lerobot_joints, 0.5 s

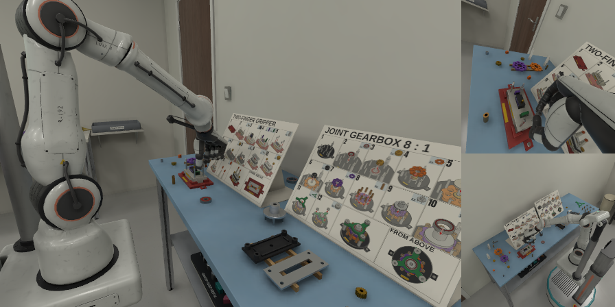R joints -21 -1 125 38 36 -66, 488 285 68, -9 14 -99, 71 70 3, 1, tips 25 49 155, 26 78 156, 9 64 89, -15 61 79, -31 59 72. Torso joints 417. Base. Camera 163 -618 387, 43 86 -26, 89 -45 -1
{"j1.pos": -20.7, "j2.pos": -1.2, "j3.pos": 124.7, "j4.pos": 37.6, "j5.pos": 35.6, "j6.pos": -65.7, "grip.pos": 0, "thumb_x.pos": 24.8, "thumb_y.pos": 49.1, "thumb_z.pos": 154.8, "index_x.pos": 26.1, "index_y.pos": 78.2, "index_z.pos": 156.3, "middle_x.pos": 9.1, "middle_y.pos": 63.8, "middle_z.pos": 89.1, "ring_x.pos": -14.7, "ring_y.pos": 61.3, "ring_z.pos": 79.3, "little_x.pos": -31.1, "little_y.pos": 59.3, "little_z.pos": 72.4, "t1.pos": 417.5, "forward.pos": 0.0, "left.pos": 0.0, "turn_left.pos": 0.0}

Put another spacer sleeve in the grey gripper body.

{"j1.pos": -20.6, "j2.pos": -0.1, "j3.pos": 125.5, "j4.pos": 40.4, "j5.pos": 34.2, "j6.pos": -68.1, "grip.pos": 0, "thumb_x.pos": 24.9, "thumb_y.pos": 54.2, "thumb_z.pos": 152.8, "index_x.pos": 27.0, "index_y.pos": 71.6, "index_z.pos": 152.7, "middle_x.pos": 9.1, "middle_y.pos": 63.4, "middle_z.pos": 89.0, "ring_x.pos": -14.7, "ring_y.pos": 61.3, "ring_z.pos": 79.2, "little_x.pos": -29.9, "little_y.pos": 58.4, "little_z.pos": 73.1, "t1.pos": 417.5, "forward.pos": 0.0, "left.pos": -0.2, "turn_left.pos": 0.0}
